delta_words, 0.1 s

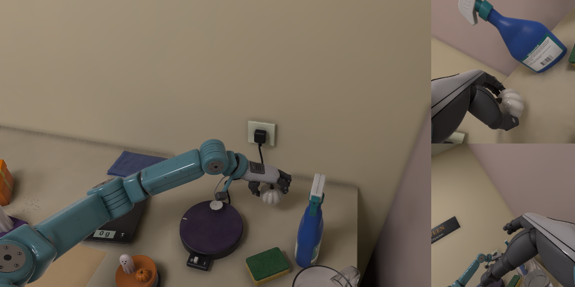R 41 476 56, -49 3 87, 80 -37 47, 96, tips 15 -12 123, 21 106 124, 4 106 125. L 107 711 651, 25 94 24, -97 24 6, 56, tips 15 -11 124, 21 -83 126, 4 -82 125. Camera 803, -4 63 78, 100 7 0

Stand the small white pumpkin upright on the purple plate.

R right 0 L left 11 up 3 near 6 cw 1 close 15t501478497i499515499m500508499
